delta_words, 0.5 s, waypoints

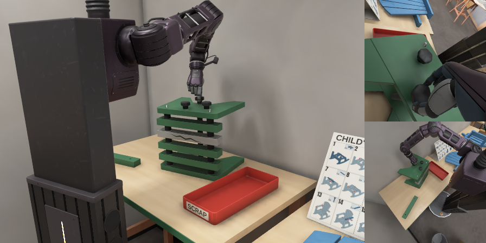R 64 242 1296, 4 97 26, -19 26 -95, 19, tips 13 18 105, 13 61 106, 5 37 53, -8 36 47, -18 34 43. Base. Camera 1290, -1 26 97, 100 4 0

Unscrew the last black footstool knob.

R right 1 ccw 9 close 15t499514497i502485497m500500500r500499500l500500500 B500500500
